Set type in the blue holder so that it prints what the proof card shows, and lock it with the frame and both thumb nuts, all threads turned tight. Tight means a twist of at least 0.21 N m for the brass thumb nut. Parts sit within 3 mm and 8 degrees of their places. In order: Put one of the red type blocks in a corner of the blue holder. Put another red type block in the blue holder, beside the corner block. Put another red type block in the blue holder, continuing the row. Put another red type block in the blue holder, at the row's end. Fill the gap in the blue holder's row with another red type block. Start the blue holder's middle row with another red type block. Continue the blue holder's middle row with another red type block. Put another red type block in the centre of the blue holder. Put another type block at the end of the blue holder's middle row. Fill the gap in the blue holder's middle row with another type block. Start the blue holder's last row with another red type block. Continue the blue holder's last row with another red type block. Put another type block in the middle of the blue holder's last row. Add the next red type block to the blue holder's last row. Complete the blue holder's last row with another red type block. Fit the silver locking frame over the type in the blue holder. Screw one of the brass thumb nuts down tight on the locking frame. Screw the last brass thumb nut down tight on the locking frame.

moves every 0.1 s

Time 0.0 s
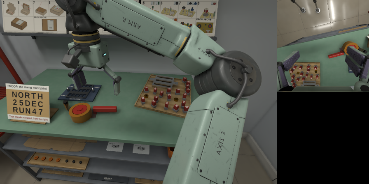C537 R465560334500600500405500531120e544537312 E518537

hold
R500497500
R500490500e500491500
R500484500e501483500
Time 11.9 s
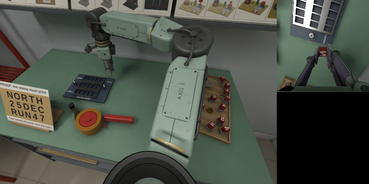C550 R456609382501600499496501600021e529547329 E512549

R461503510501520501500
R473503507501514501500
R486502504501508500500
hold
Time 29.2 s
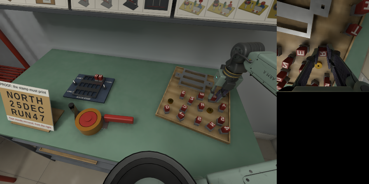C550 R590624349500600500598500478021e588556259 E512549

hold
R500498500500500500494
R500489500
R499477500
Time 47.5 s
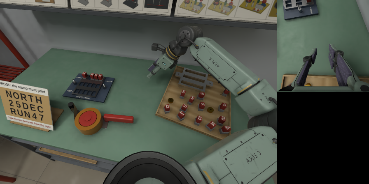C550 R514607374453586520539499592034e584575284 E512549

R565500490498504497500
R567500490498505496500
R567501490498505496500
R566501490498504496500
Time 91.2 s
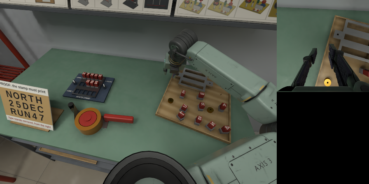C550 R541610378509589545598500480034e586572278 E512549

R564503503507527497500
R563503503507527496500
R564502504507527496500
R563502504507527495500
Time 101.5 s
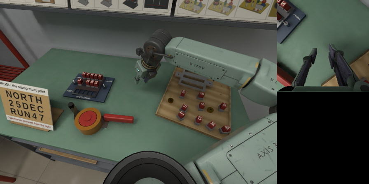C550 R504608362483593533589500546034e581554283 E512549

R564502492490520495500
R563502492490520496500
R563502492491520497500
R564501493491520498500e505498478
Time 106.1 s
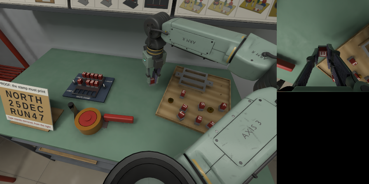C550 R510607363501600500591499541021e572545294 E512549

R432501510500478501500
R432501511500478501500
R432501510501478500500
R431501510501478501500
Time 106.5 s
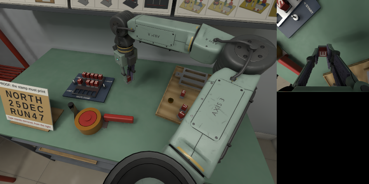C550 R481607367501600500573500568021e556546313 E512549

R431501511501478501500
R430501511500478501500
R430501510500478500500
R432501510501478500500
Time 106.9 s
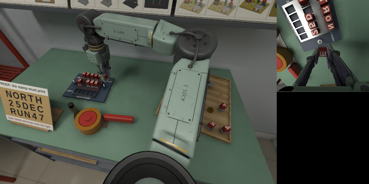C550 R451608371501600499548500588021e534549328 E512549

R435501510501479501500
R439501510501480501500
R450501508501484501500
R462502506501488501500
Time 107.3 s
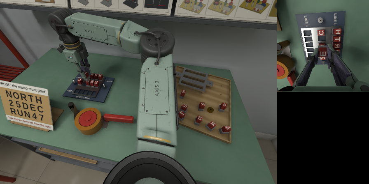C550 R427608374500600499523501597021e510552335 E512549

R477503504501493501500
hold
R499500501
R501499501500500500500
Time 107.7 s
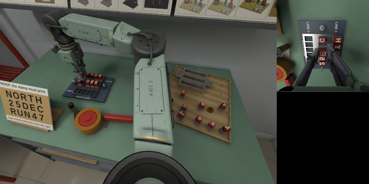C550 R423609375500600500519500598021e504553336 E512549

hold
hold
R500510500
R500520500
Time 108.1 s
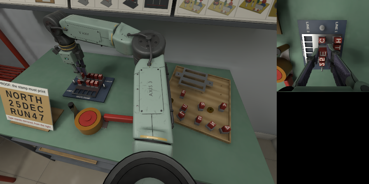C550 R423611375500600500518500598021e504554336 E512549

R500522500
R500516500
R500509499
R500506498
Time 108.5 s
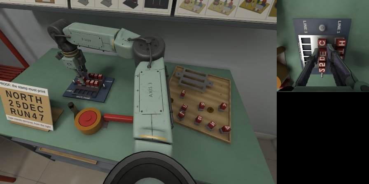C550 R423617375500600500519500598021e505557337 E512549

R500506498
R500507499
R500508500
R500508500
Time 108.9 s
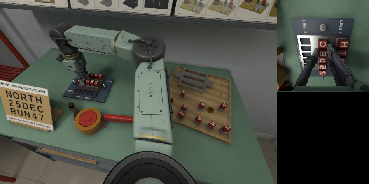C550 R423620375500600500519500598021e505558337 E512549

R500505500
hold
hold
R500500500500500500513
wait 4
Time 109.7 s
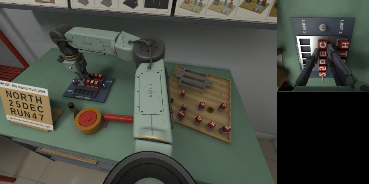C550 R423621375500600500519500598022e505559337 E512549

hold
hold
hold
R500498500
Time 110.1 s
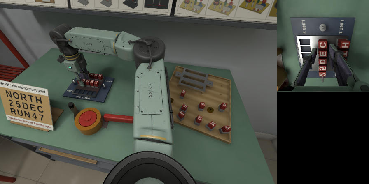C550 R423621375500600500519500598034e505559337 E512549

R500489500
R502479499
R516474496
R534474492
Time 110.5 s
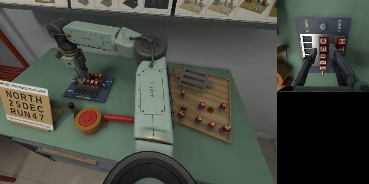C550 R426614374500600500518500598034e508555336 E512549

R551483488
R561492485500501500500
R565499483e564499480
R567500482
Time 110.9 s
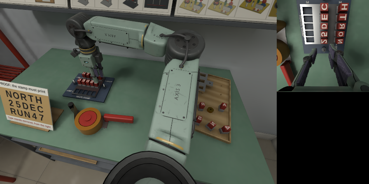C550 R449609368500600501519499598034e532552330 E512549

R566500483
R566501483
R567501483
R567501483499501499500
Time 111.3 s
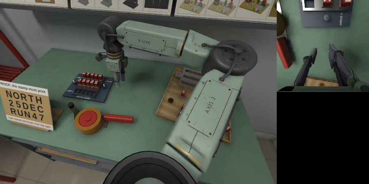C550 R477609361500600501519499598034e556552316 E512549

R565500483
R565500483
R565500484499501500500
R566501483
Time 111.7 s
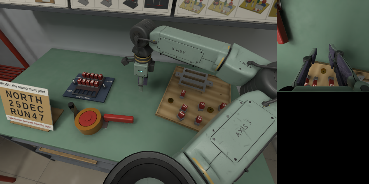C550 R504609354500600501521499598034e574554296 E512549

R567500483
R565500484
R566500483
R566500483
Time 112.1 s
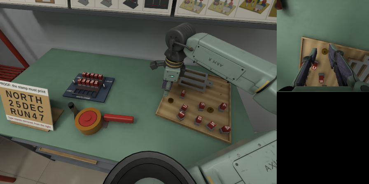C550 R532609347499600501521499598034e585558274 E512549

R565500484499501499500
R565501484
R559502485
R553503486
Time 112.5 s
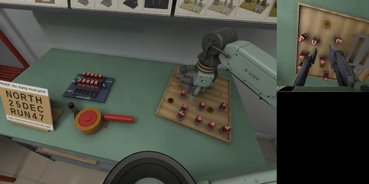C550 R559610340500600500522500598034e589561256 E512549

R541506489
R527509493
R513507498
hold
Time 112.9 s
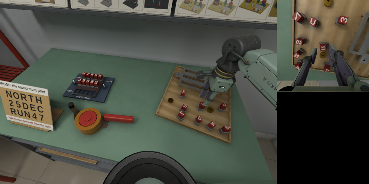C550 R572612337500600500522500598034e590564249 E512549

hold
R499500500500501500500
hold
hold
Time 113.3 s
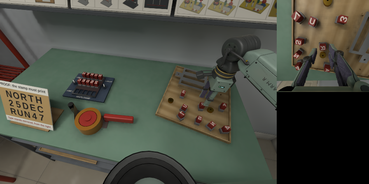C550 R572612337500600500523500597034e590564249 E512549

R500508500500498500500
R500517501500496500500
R500521500e502515499
R500519500
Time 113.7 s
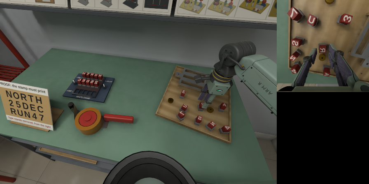C550 R572618337500600500519500598034e590568249 E512549

R500514500
R500509500
R500504500
hold
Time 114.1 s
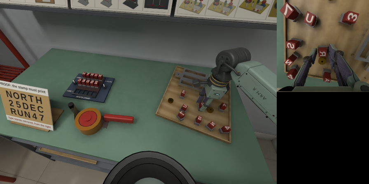C550 R572623337500600500519500598034e591570249 E512549

R500500500
hold
R500500500500500500483
hold
hold
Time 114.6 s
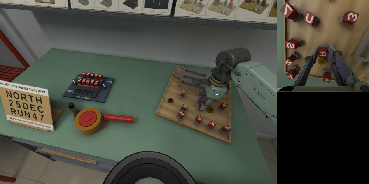C550 R572623337500600500519500598024e591570249 E512549

hold
hold
hold
R500498500500500500494
R500489500
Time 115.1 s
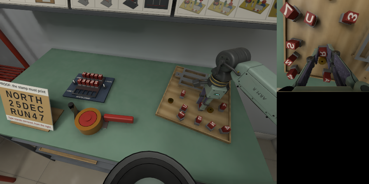C550 R572622337500600500519500598021e591570249 E512549

R499477500
R494465501
R485462503
R464472506
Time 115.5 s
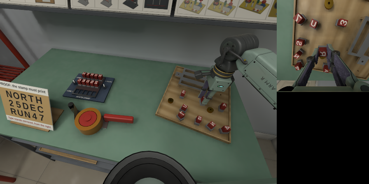C550 R569610338500600500519500598021e590563251 E512549

R444488509500500500500
R433497511
R433500511
R433501511
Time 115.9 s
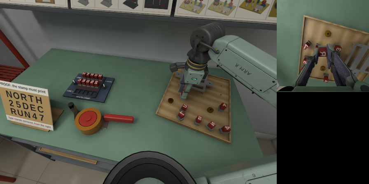C550 R543606342501600500519500598021e588558264 E512549

R434502511
R432502512
R434501511
R434501510
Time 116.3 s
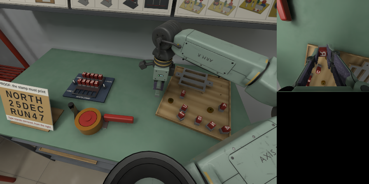C550 R515607346501600500519500598021e580553284 E512549

R432501511
R434501511
R434501511
R434501511
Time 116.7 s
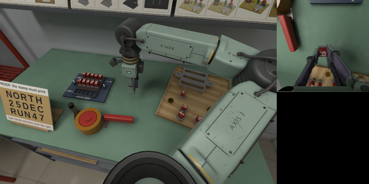C550 R487607351501600500519500598021e565549306 E512549

R432501512501499501500
R434501511
R434501511
R439501511
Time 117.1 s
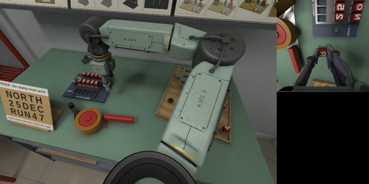C550 R458608355501600500519500598021e542547323 E512549

R446501510
R457502508
R471503506
R485502504
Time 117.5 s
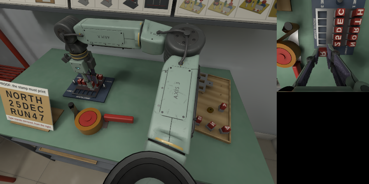C550 R440609358500600500518500598021e526548330 E512549

hold
R500500500500500500500
hold
R500502500
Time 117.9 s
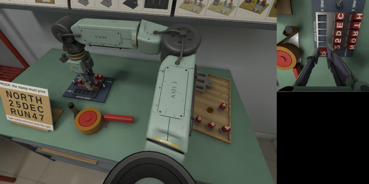C550 R438609359500600500519500598021e524548331 E512549

R501511500
R500521498
R500523499
R500518499
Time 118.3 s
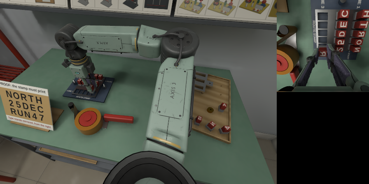C550 R438616358500600500518500598021e525551332 E512549

R501513500
R500510500
R500508500
R500507500
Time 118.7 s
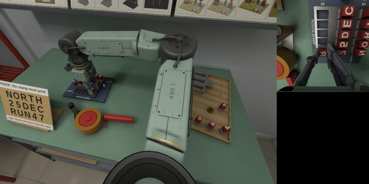C550 R438620358500600500518500598021e525553332 E512549

R500504500
hold
hold
R500501500500500500513
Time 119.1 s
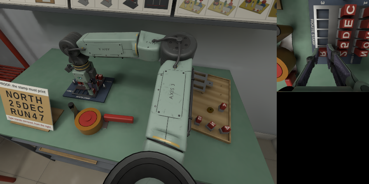C550 R438621358500600500518500598021e525553333 E512549

hold
hold
hold
hold
hold
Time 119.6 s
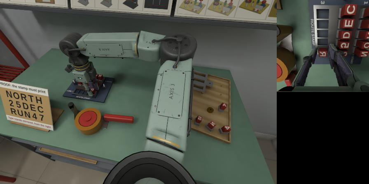C550 R438622358500600500518500598034e525554333 E512549

R500493500
R500482500
R510475498500497500500
R527473495500492500500
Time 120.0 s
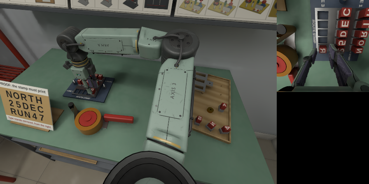C550 R440615358500600500517500599034e526551331 E512549

R545479491500487500500
R558489487499483500500
R566497485499481500500
R569500485499480500500
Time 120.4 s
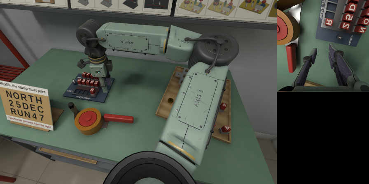C550 R462610353500600501495499600034e547549321 E512549

R570500485500480499500e557515460
R568500485499480499500e552516457
R568501485499480499500
R570501485499480499500
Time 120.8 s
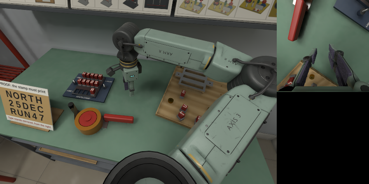C550 R491609347500600501466499594034e570556302 E512549

R568501486499480499500
R568500486499480499500
R569500485499480499500e528514442
R567500485500481500500e520502440
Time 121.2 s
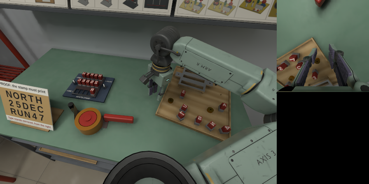C550 R520609341499600500441499580034e585562279 E512549

R566501486500481499500e515502444
R559502487500483499500e510505453
R547505490499486499500e505497463
R536509493499490499500e502494473
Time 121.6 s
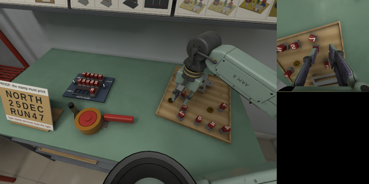C550 R545610335499600500423499563034e589563257 E512549

R521508496500494499500e501499485
R509504498e500500494
hold
hold
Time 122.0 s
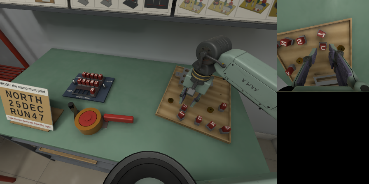C550 R551612334500600500419500559034e590563253 E512549

hold
R500509501
R500518501500501500500
R500522500
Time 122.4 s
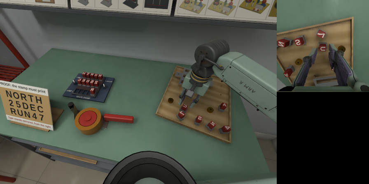C550 R551616334500600500420500560034e590564253 E512549

R499519500
R499513500
R500508500
R501504500
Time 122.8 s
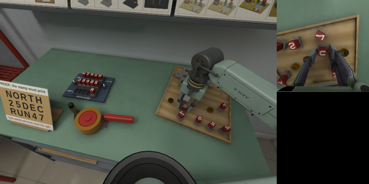C550 R550622334500600500420500560034e590567253 E512549

hold
R500500500
hold
R500500500500500500483
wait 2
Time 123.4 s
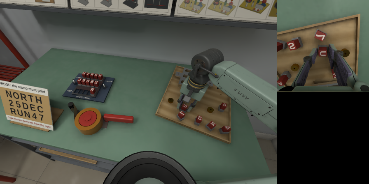C550 R550622334500600500420500560030e590567253 E512549

hold
hold
hold
R500498500
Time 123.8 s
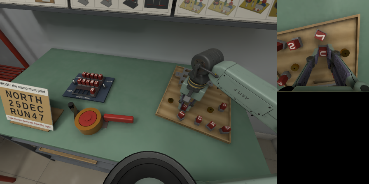C550 R550622334500600500420500560021e590567253 E512549

R500489500500500500494
R499478500
R494466501500502500500
R485461504500504500500
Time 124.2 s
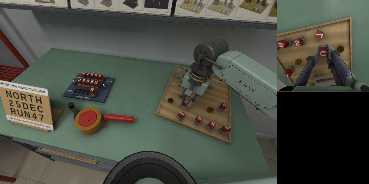C550 R549612335500600501421500561021e590563254 E512549

R464472508499510500500
R444488512499515500500
R434497515500517500500
R433500515500518501500
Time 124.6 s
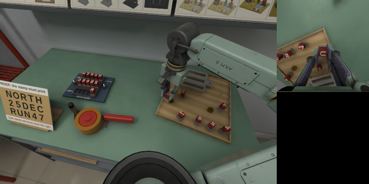C550 R529606339501600500433501574021e585553269 E512549

R434501514501518501500
R433502514501518501500
R433501515500518501500e470494556
R434501515500518501500e466500556
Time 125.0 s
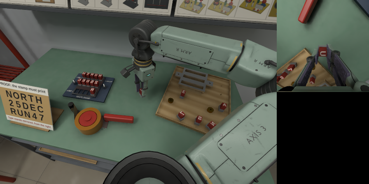C550 R498607346501600499458501591021e574547292 E512549

R435502514501518501500e461497552
R434501514501518501500e457505552
R434501515501518501500e452506549
R434502515500518501500e448499542
